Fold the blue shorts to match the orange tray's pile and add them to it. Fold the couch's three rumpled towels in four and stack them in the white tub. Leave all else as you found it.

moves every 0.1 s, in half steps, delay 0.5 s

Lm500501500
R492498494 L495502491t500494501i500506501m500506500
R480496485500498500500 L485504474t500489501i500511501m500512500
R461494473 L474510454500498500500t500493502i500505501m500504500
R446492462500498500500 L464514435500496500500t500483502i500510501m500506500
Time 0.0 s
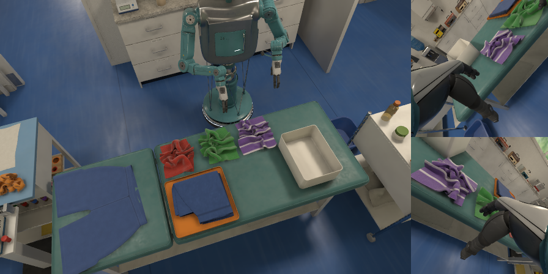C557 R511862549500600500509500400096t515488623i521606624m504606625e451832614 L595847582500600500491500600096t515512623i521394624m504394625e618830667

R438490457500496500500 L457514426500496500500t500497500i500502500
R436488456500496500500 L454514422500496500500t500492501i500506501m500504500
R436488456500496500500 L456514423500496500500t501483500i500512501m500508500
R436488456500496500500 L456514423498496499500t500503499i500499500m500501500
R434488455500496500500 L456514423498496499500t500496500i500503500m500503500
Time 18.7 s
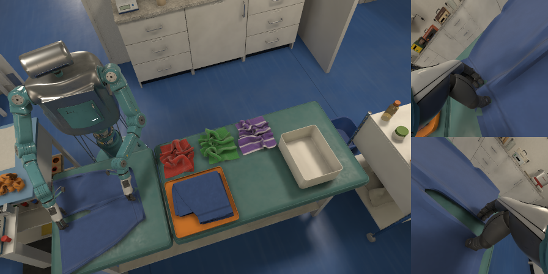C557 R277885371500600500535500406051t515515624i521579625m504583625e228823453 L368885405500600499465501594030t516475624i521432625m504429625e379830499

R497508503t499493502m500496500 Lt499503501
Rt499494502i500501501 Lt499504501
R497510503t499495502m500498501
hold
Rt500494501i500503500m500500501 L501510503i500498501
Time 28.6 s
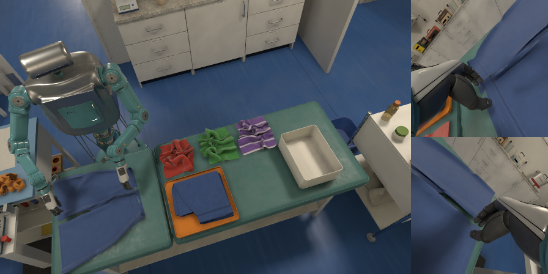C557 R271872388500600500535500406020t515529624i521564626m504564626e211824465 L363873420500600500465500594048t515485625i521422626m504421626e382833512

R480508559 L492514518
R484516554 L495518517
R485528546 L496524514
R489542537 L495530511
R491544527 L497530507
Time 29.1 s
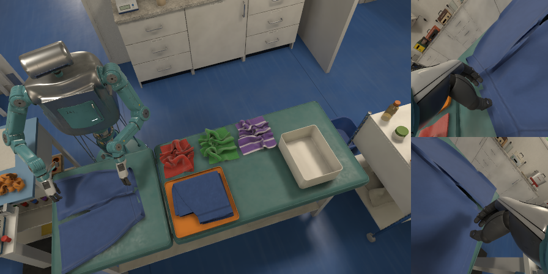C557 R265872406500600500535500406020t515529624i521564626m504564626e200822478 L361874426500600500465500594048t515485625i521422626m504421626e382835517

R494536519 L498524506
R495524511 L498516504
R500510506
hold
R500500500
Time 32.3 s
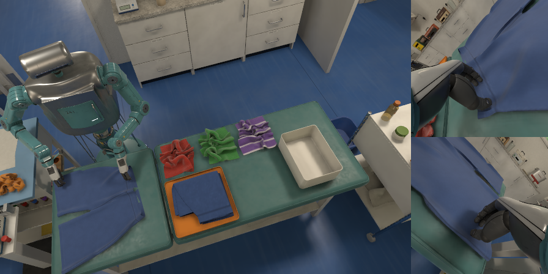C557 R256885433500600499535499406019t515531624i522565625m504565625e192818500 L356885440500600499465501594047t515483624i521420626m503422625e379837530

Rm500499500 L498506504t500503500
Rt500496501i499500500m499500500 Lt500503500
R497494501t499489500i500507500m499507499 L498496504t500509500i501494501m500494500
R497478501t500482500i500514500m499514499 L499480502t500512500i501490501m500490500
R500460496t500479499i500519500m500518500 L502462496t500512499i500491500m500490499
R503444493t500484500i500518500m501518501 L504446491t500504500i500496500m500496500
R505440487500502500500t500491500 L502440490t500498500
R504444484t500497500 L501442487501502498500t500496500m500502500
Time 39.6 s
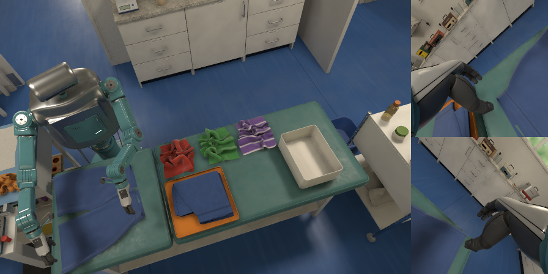C557 R297847319503600492535492407068t515505624i521588625m504588626e251820405 L382847375500600501464499593064t515493624i521414626m504413625e381823465

R500540500e499556491 L500540500e504554491
R500538500e499556491 L500540500e504556491
R500540500e498558490 L500540500e504558491
R500540500e498558490 L500540500e502558490
R500536500e498558490 L500536500e500558489
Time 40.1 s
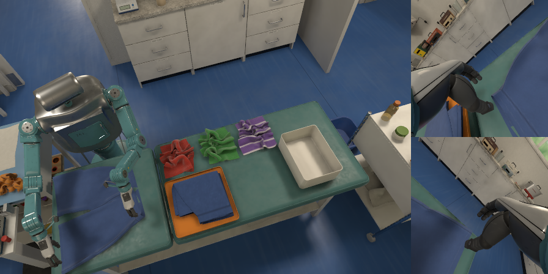C557 R297858319503600492535492407068t515505624i521588625m504588626e250835403 L382858375500600501464499593064t515493624i521414626m504413625e382838463

R500528500e498554488 L499530502e501554487
R500518500498500499500e499542491 L499518502498500499500e500542489
R499506502e502522496 Le496522494
hold
hold
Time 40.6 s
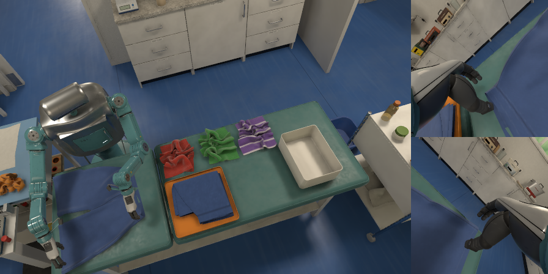C557 R297868319503600492535492407068t515505624i521588625m504588626e250851400 L382868375500600501464499593064t515493624i521414626m504413625e383854461

hold
hold
hold
R505506483502498501500 L500506494
R510512465506496502500 L502512486e508494497
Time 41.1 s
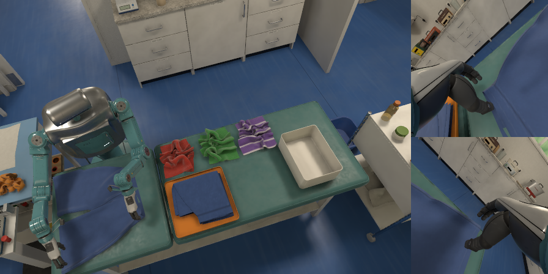C557 R297870319503600491535491407068t515505624i521588625m504588626e250856399 L382870375500600500464500593064t515493624i521414626m504413625e382859459

R511524457509494504500 L501524481e517492501
R510536461509494504500 L503536482e520496504
R506544474507496503500 L503544488e518502510
R503548488 L500546494e510510513
R500540496502500501500 L501540498e501512513
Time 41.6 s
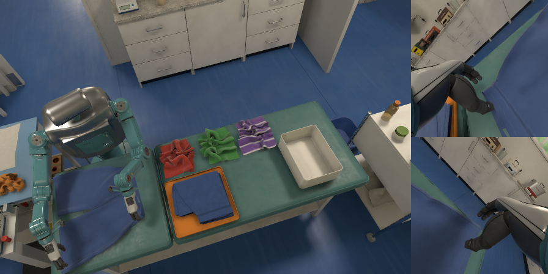C557 R298872316502600493537493407068t515505624i521588625m504588626e252853398 L382872374500600500464500593064t515493624i521414626m504413625e383859459

R498532499 L500532500
R500518500 L500518500
hold
hold
hold
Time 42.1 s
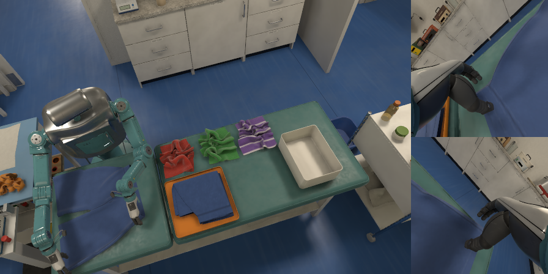C557 R299882310500600500539500408068t515505624i521588625m504588626e257849395 L383882371500600501464500593064t515493624i521414626m504413625e386859461

hold
R500504500 L500502500500502500500
R500506500 L500506500
R500506500 L500508500500500500500
L500508500
R500502500 L500506500
R500504500
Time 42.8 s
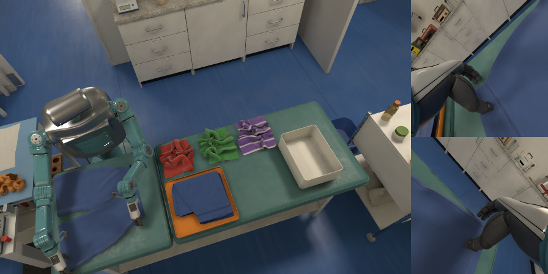C557 R299884310500600500539500408068t515505624i521588625m504588626e257849396 L383884371500600500464500593064t515493624i521414626m504413625e386860461

L500506500
Rt500504500i500497500m500497500 Lt501496501i500501500m500503500
Rt500510500i500492500m500492500 Lt501491500i500506499m500508500
Rt500507500m500492500 L500504500t501489500i500510499m500511500
Rt500510500m500498500 Li500506500m500505500
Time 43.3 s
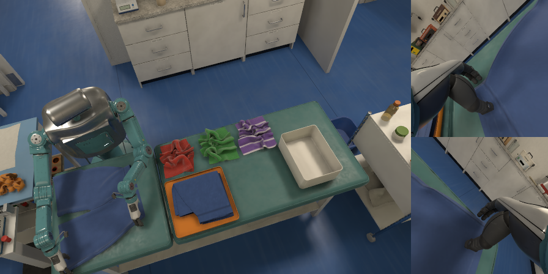C557 R299885310500600500539500408068t515505624i521588625m504588626e257849396 L382885371500600500465500594064t515493624i521414626m504413625e386861462

Rt500502500m500498500 Lt500495500i500505500m500504500
Rt500504500i500496500m500495500 Lt500496500
R501504498t500504500i500496500 Lt500496500
hold
Rt500505500 Lt501494500i500503500m500502500
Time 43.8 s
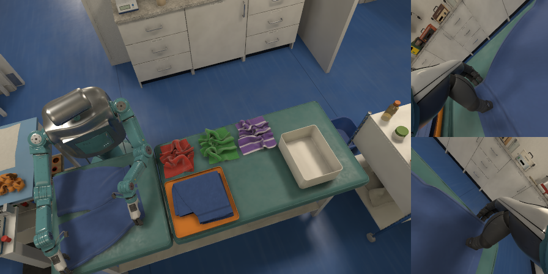C557 R299885310500600500539500408056t515510624i521581625m504581626e258849396 L382885371500600501465499594052t515488624i521421625m504422625e385861462

Lt502483498i499510499m500506499
Rt501509499i500494499m500497499 Lt502473495i499516497m500509498
Rt501520497i500487498m500493498 Lt502477495m500508498
Rt502529494i499481496m500489497 L501502498t501483496i500511498m500508499
R501502498500500500500t503530492i499481495m500488497 L500500500t502483494i500513496m500510498
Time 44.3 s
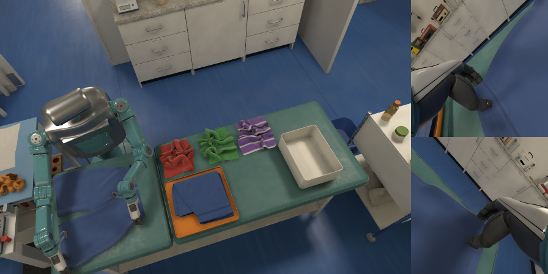C557 R299885310500600500539500408049t515513624i521577625m505577626e258849396 L382885371500600501465499594047t514487624i521424625m504425625e385861462

R500502500t502523493i499485496m500488498 L500502500t502484494i500513496m500510498
R500500500t501514495i500489497m500490499 Lt501488496i500511497m500508498
Ri500490497m500493499 Lt500493498i499509498m500504500
R500502500t501506498i500491498m500496500 L502504501t500498500i499506499
R500504500t500501500i500494499m500498501 Lt499500501i499505499m500502501
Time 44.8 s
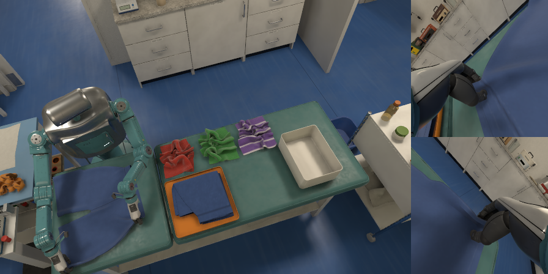C557 R299886310500600500539500408008t517539620i520558622m505566623e258849396 L382886371500600500465500594004t517459619i521442622m504438623e385861462

Rt499498502i500495500m500499502 Lt499503502i500503500m500501501
Rt499496502i500497500 Lt499504502i500502500
R500504500t499495502i500498500 L500506500t499505502m500500501
Rt499496502i500499500m500500501 Lt499505502i500501500
Rt499495503i500500501 Lt499506502
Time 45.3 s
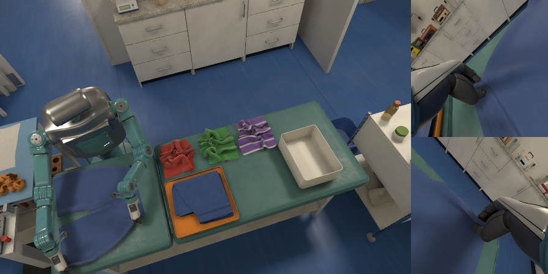C557 R299886310500600500539500408000t517543620i521556623m505556622e258849396 L382886371500600500465500594001t517459620i521443624m504443623e385861462

Rt500497501i500499500 Lt499503501i500502500m500501500
Rt501507498i499492497m500495498 Lt500493498i500508497m500504498
Rt502518492i499484493m500491496 L501504503t502482493i499515494m500508497
Rt503523490i499482492m500490496 Lt503477490i499518492m501510496
Ri499482492 Lt502477489i499518492m501509496
Ri499481492 L500506500i500519492m501509496
Rt503523489i499480491m501492496 Lt503477489
Lt503477489i502520492
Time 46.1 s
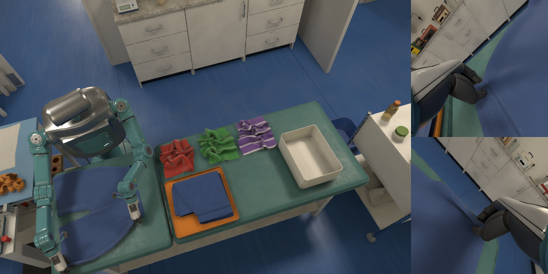C557 R299886310500600500539500408000t516541622i521554624m504553624e258849396 L382886371500600500465500594000t516460622i521444624m504445624e385861462

Rt503524488i498479490m501492496 Lt504476488i503520491m500509495
Li503521491m500510495
hold
Lt501475488
hold
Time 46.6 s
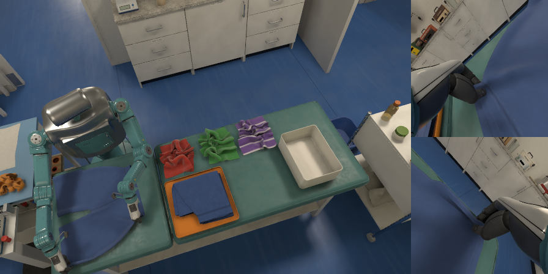C557 R299886310500600500539500408000t516542622i521554625m505551624e258849396 L382886371500600500465500594000t515459622i517444625m505446624e385861462

R501504503 L499502502i498521490
R501490503 L499494502m501508496
R500470504 L499482502t502474488e514490497
R497444507t502525488 L498464504m501508496e524480495
R495430511500502500500 L499454508e519478495
R495424513m499492496 L499454508i496522490m501507497e513480495
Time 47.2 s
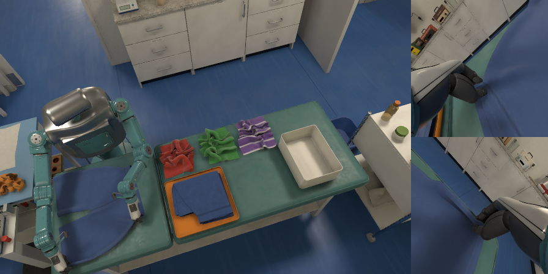C557 R299886310500600499539499408000t517542622i522554625m505551624e258849396 L382886371500600500465500594000t517459622i521445625m503449624e385861462

R494426515 L496456509t500474487e517480496
R492432518i497479490m500491496 L495460511498500499500i496523490e525480497
R493432523498502499500 L496460514496500500500i497523489m501507496e529480503
R490432528496502498500 L496462516496500500500t501473486e530478506
R486434533494502498500t503526488i497478490m501492496 L494464519496500498500i497523489e532478507
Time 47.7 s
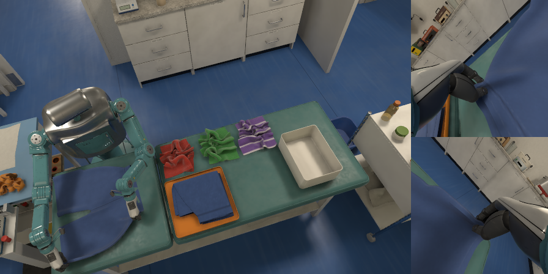C557 R298874312500600500539500408000t517542622i522554625m505551624e256848395 L382878372500600500465500594000t519458623i523444625m504451623e389858461

R485438537496502498500 L493466521496500498500e530480506
R484440539496502498500t503526487 L493468523496500498500e523488507
R481438544496502498500t503527486i497477489m500491495 L491468527494500498500
R480442548496502498500 L490472528
R481450544497502497500 L491476527496500498500
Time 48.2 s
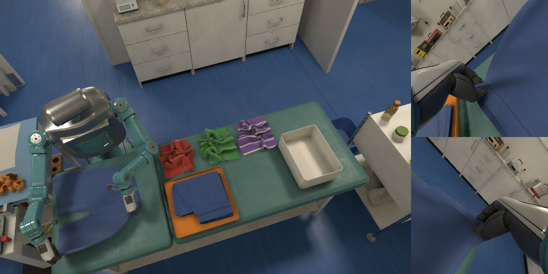C557 R296854319501600497537496407000t517542622i522553625m504549624e253845393 L381867376501600497465503594000t518459623i521445626m504451623e397851461

R484460539497502497500t503528486 L493482523
R487470531i497477489m503492496 L493486517498500499500
R491480522 L495490511498500499500m501507496
R495490511500500500500
Rm500491495 L501500503
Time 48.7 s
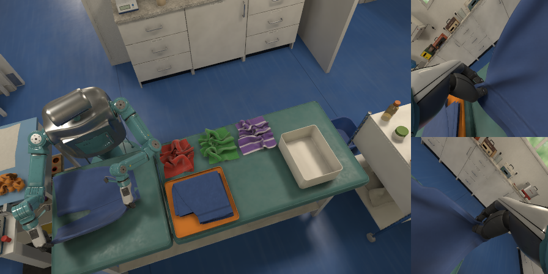C557 R291839330503600492535492407000t516542623i522553626m502548624e249845393 L379859383503600492465508593000t518459623i522445626m504451623e401850463

hold
Lm500508496
hold
Ri497476489
Li497524489
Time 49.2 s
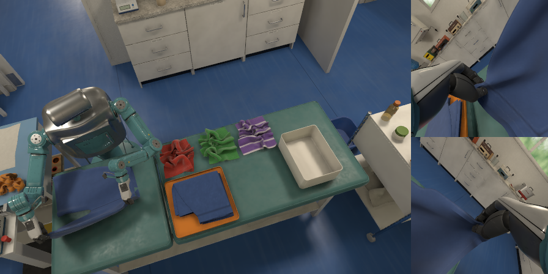C557 R289834335504600491535490407000t516541623i522553626m505548624e247845393 L378857385503600491465510593000t519459623i522445626m505451624e401850464

Rt503529486
R501500498i497476488e498494506 Le498494506
Rt503530485m503491495e496492509 L500502500t501472486e498490510
R500502500e495490513 Le496486514
Re494492515 Le496486516
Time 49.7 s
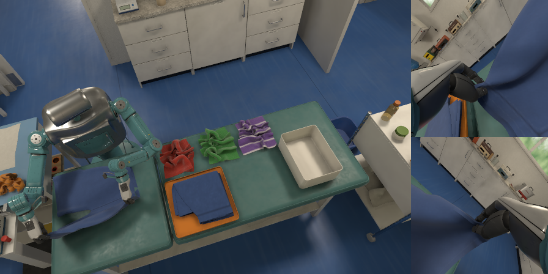C557 R289834335504600491535491407000t516541623i522552626m502548624e247845393 L378857385503600491465510593000t518459623i522445626m503453623e401851464

Rm503491495e493488517 Li498525488e493484517
Re492484518 Le492480518
Re493482521 Le491476520
Re493480523 L500502500e491474522
Re492478525 Le491472522
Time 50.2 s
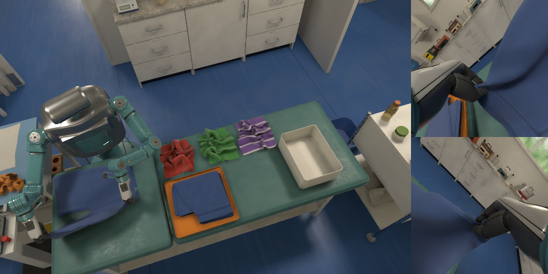C557 R289834335504600491535491407000t516541623i522552626m502547624e246843396 L378857385503600491465510593000t518459623i521445626m503453623e401848467

Re492476525 Le489470521
Re492474525 Le489470521
Re492474525 Le487470521
Re492474525 Le487468521
Re494472524 Le486466518
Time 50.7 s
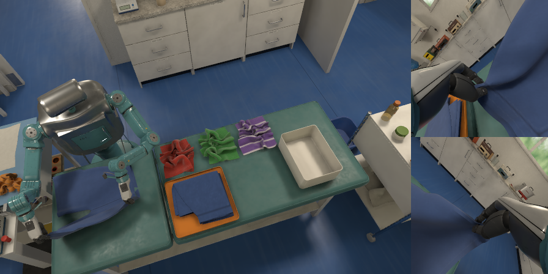C557 R289834335504600492535491407000t516541623i522552626m502547624e244838401 L378857385503600491465510593000t518459623i521445626m503453623e399841472

Re494470524 Le486466518
Re494470524 Le486466518
Re495470522 Le485466515
Re495470522 Le485466515
Re496468520 L500498500e486464514
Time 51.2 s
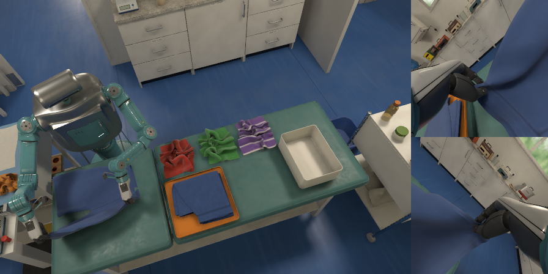C557 R289834335504600491535491407000t516541623i522552626m502547624e243830408 L378857385503600491465510593000t518459623i521445626m503453623e395833477

R499498502e498468521 Le484464513
Re498466521 Le484464513
Re499466519 Le485462511
R500500500e498470514 L502498501e486468507
Re500476511 Le489476506
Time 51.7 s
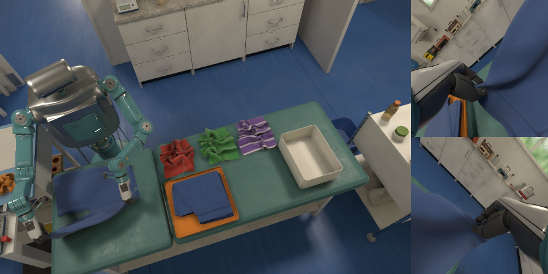C557 R289834335504600492535491407000t516541623i522552626m502547624e241822413 L377857385503600491465510593000t518459623i521445626m503453623e391824481

R500498500e501482509 Le491482505
Re500486506
hold
hold
L500498500
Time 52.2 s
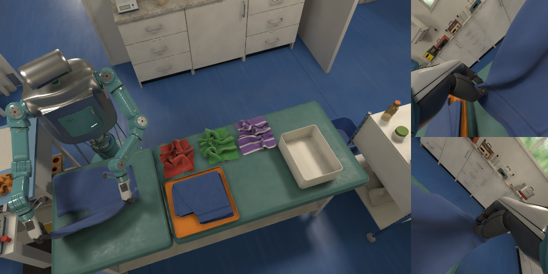C557 R289834335504600492535491407000t516541623i522552626m502547624e241815417 L378857385503600491465509593000t518459623i521445626m503453623e388816483

hold
hold
hold
hold
hold
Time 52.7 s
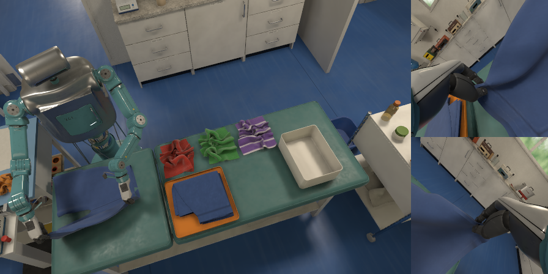C557 R289834335504600492535491407000t516541623i522552626m502547624e241812419 L377857385503600491465510593000t518459623i521445626m503453623e386813484

hold
B495504497
B484512490
B471521483
B462528478
B457532475
B457533474
B461530477
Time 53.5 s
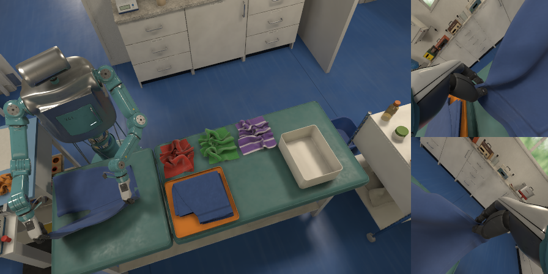C557 R289834336504600492535491407000t516541623i522552626m502547624e241812420 L377857386503600491465509593000t518459623i521445626m503453623e386813484

B469523482
B480515488
hold
hold
hold
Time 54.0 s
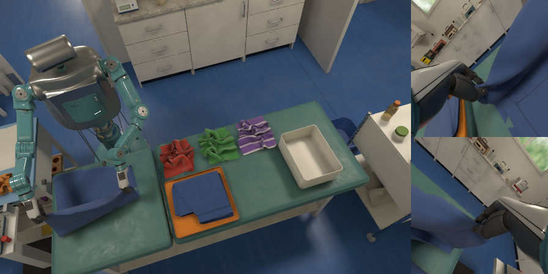C557 R278834364503600491526491404000t516541623i522552626m502547624e238812455 L370857406502600491474510596000t518459623i521445626m503453623e389813504

hold
hold
hold
hold
hold
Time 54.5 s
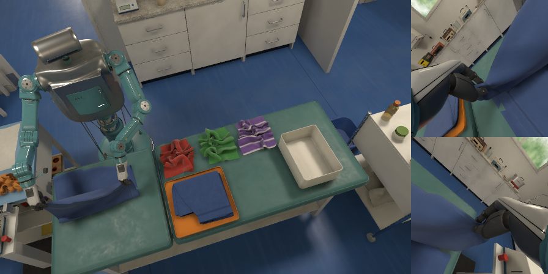C557 R275834373503600491523490403000t516541623i522552626m502547624e237812462 L369857412502600490477510597000t518459623i521445626m503453623e390813508

hold
hold
R494502515498498499500 L497502507498498499500
R489504530 L496502516
R482506549496496498500 L491504527496496498500
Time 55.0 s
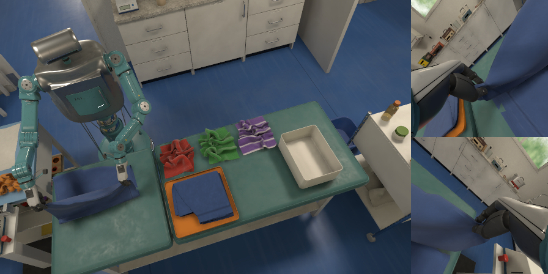C557 R275834373503600491523491403000t516541623i522552626m502547624e237812462 L369857412502600491477510597000t518459623i521445626m503453623e390813508

R475510559494494498500 L489506530494494498500
R475516565494494498500 L488510534494494498500
R476518563494494500500 L489510532494494498500
R476522562494494500500 L489512532494494498500
R477524560496494498500 L489512530494494498500
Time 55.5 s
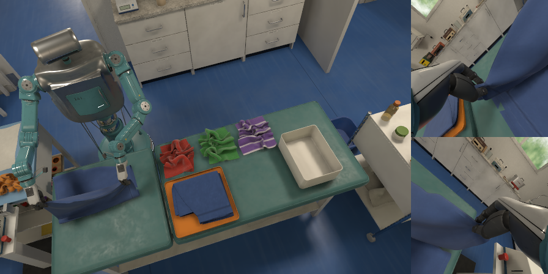C557 R274834377503599490524489404000t516541623i522552626m502547624e233817466 L368857414503599489476511596000t518459623i521445626m503453623e390815511

R478524558496494498500 L489512530494494498500
R479526556494492498500 L489514530494492498500
R478528553494494498500 L490516528494492498500
R480530552494494498500 L489516526494494498500
R481532551 L489516526
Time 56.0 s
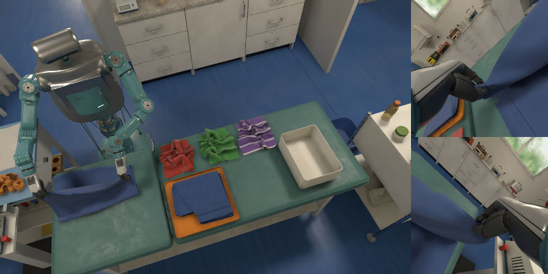C557 R267839393505599484529483406000t516541623i522552626m502547624e220825481 L365860422505599484471517594000t518459623i521445626m503453623e391821518

R482534549496498498500 L491518527496500498500
R481538546496500498500 L492520525496500498500e506510522
R483544547496500498500 L492520525496500498500e505508519
R483548545 L491522522496500498500
R484550543496500498500 L491524522496500498500
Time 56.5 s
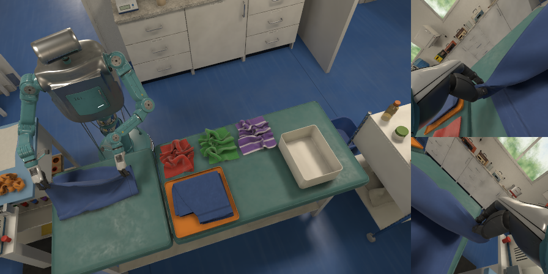C557 R262846408508597479534478409000t516541623i522552626m502547624e210829498 L362863430508598479466522591000t518459623i522445626m503453623e390826524

R483552541 L491526522496500498500
R486556540496500498500 L493526521496500498500
R486552533 L495524517496500498500
R488546528498502499500 L496520514496500498500
R491534520498500499500 L495516511
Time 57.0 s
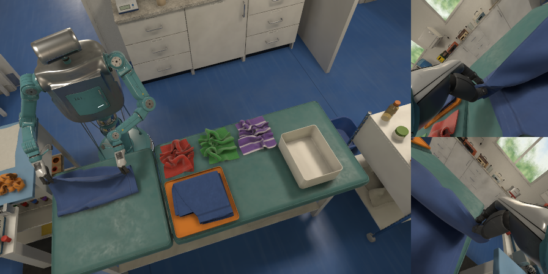C557 R257857420509597476534474410000t516541623i522552626m502547624e206830515 L360869436509597476466526590000t518459623i522445626m503453623e390829530

R494524515497500501500 L497512507
R497514507 L498508504
hold
R500500500
hold
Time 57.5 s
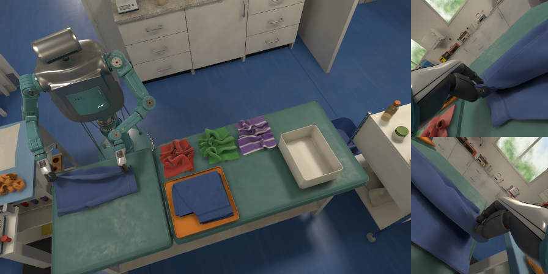C557 R254870429510596473533471410000t516541623i522552626m502547624e206830527 L358875440510596473467529590000t518459623i522445626m503453623e390832535

hold
hold
hold
hold
R501500498
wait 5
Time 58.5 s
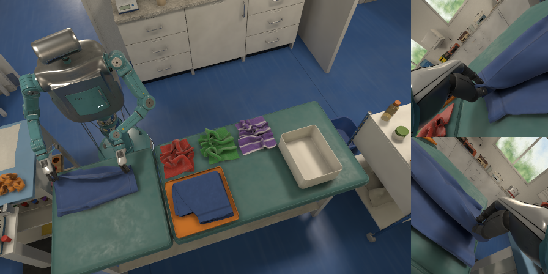C557 R253873430510596472534471411000t516541623i522552626m502547624e206831528 L358876441510596473466529590000t518459623i522445626m503453623e389832535

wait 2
R496504505493500497500 L500502504493500497500
R494508510487500495500 L499504508485500494500
R491516516480500491500 L496510514480500491500
R491522520474500489500 L498514516473498491500
R491526522472500488500 L498518516472498490500t501472486e491512531
R491528522472500488500 L497518518472500488500
R491528520474500489500 L498518516474500489500m502507496
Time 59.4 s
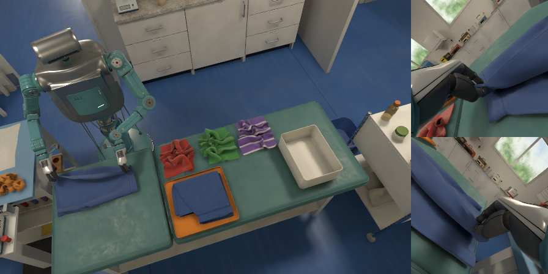C557 R253874430512594468533466412000t516541623i522552626m502547624e206830531 L358877442512594468467534588000t518459623i522445626m503453623e389833537

R492526518478500491500 L496518514477500493500
R495518513483500495500 L498516510483500493500
R496514509488500497500 L499512508487500495500
R498508506494500498500 L500506504
R499504502
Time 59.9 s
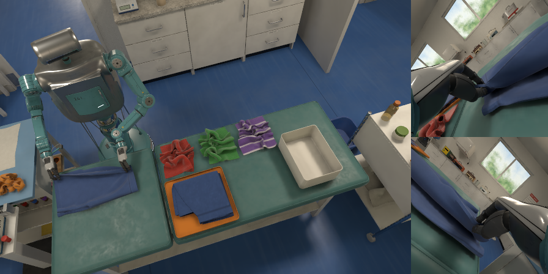C557 R251880435521582447529443423000t516541623i522552626m502547624e209829541 L357880445520582447471557577000t518458623i522445626m503453623e386836544

hold
hold
hold
hold
R497500501504500502500t503529486i497478489m503492495 L499500502506500502500t500473487i497524489m500507496
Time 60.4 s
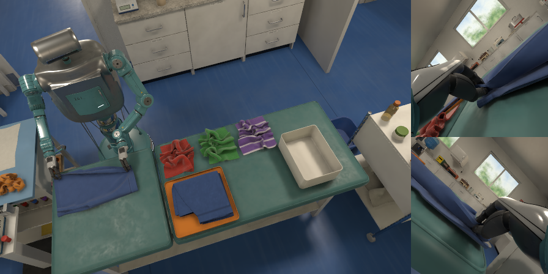C557 R250883437523576440527435429000t516541623i522552626m502547624e210830543 L357883447523576439473565571000t519458623i522445626m505452624e384837546

R497500503509500504500t502520492i498485493m502496497 L498500504511500505500t499483493i498516493m500502498
R496498505515500506500t500501499i499504500m501508500 L498498504517500505500t497501500i499501498m500491501
R498496506517500507500t499498501i499502499m499506500 L498498506519500506500t496503501i499500499m500492501
R498496506518500508500t499491501i500510500m500512501 L500496504517500507500t496510501i499495498m500487501
R498496506518500508500t499493501i500503499m499506501 L500496506517500507500t497507501i499498499m500493501
R498496506518500508500t499490500i500508499m499508500 L498496506518500508500t499510500i500492499m500492500
R497496507517500507500t500497500i500501499m500501500 L495496507518500508500t500504500i500497500m500498500
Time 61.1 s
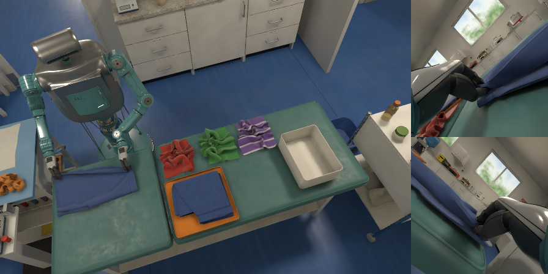C557 R250883437522579442528438426000t516541624i522552626m506549625e210829543 L357883447522579442472562574000t519458623i522444627m504452624e385837546

R497496507517500505500t500494500i500506500m500506500 L497498507517500505500t500507500i500493501m500494500
R499498508519500506500t500498500i500502500m500503500 L496498509517500505500t501504500i500497501m500498500
R496498509518500508500t500492500i500507500m500508500 L496498509518500508500t500511500i500492500m500493500
R495498511517500507500t500498500i500502500m500502500 L495498511518500508500t500507500i500498500m500498500
R496498516517500507500t500493500i500507500m500506500 L495498513517500507500t500511500i500493500m500493500
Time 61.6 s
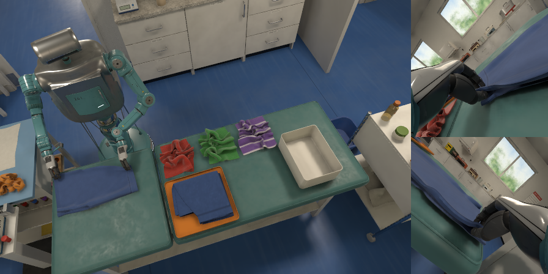C557 R249882439516588456531453418012t515534624i521560625m504560625e207828543 L356882449517588456469547583013t515467624i521440625m504438625e387836546

R495498517517500507500t500498500i500502500m500502500 L493498517515500506500t500502500i500497500m500497500e509496493
R493498517515500506500t500493500i500507500m500507500 L493498517515500506500t500505500i500492500m500492500
R493500517516500504500t500498500i500502500m500502500 L492500518516500504500t500500501i500497500m500497500
R492502518516500504500t501493500i500507500m500507500 L492500518516500504500t500506500i500493500m500493500
R491502520513500505500t501492500i500507500m500507500 L491502520515500506500i500495500m500495500
